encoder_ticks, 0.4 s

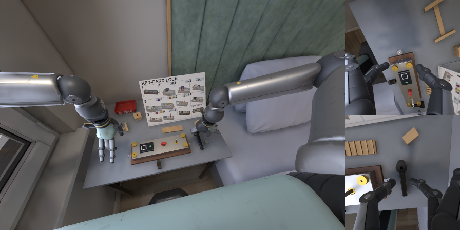R joints 107 50 -126 129 -63 -17 -104, 440 -242 80, 21 -2 -98, -3 -100 1, 29, tips 0 -24 145, 23 103 129, 0 23 147, -23 103 129. L joints 118 40 -122 125 -67 10 -28, 436 190 154, 0 0 -100, 95 -33 0, 59, tips 0 39 145, 23 -100 131, 0 -38 147, -23 -99 132. Torso joints 650. Base. Camera 130 -16 657, 63 -13 -77, -20 -98 0
3266,2612,618,3521,1327,1850,868,29,0,-24,145,23,103,129,0,23,147,-23,103,129,3390,2499,656,3467,1290,2157,1730,59,0,39,145,23,-100,131,0,-38,147,-23,-99,132,650,0,0,2048

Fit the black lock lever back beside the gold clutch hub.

3253,2614,615,3516,1338,1838,850,30,0,-24,145,23,103,129,0,22,147,-23,102,129,3389,2499,656,3467,1291,2156,1731,59,0,39,145,23,-103,129,0,-37,147,-23,-103,128,650,0,0,2048
